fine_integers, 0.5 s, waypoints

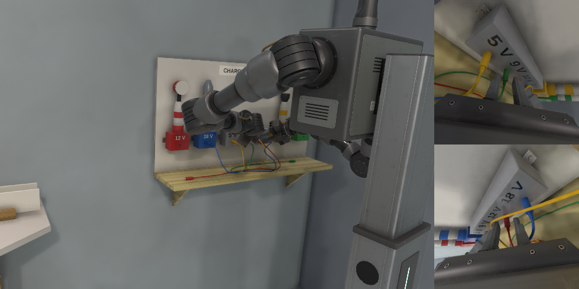R 591 -211 133, 82 34 -46, -11 -70 -71, 29. L 599 -131 135, 70 -54 -47, -7 -70 71, 25. Base. Camera -493 957 446, 75 -63 -22, -63 -77 6
59150,-21085,13348,-21696,5863,-10823,2938,59921,-13126,13508,21806,2960,9309,2544,0,0,0

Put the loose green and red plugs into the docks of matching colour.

54313,-28451,13501,-23592,7413,-11848,2940,55444,-2755,14854,23313,6300,11386,2544,-7,0,-3
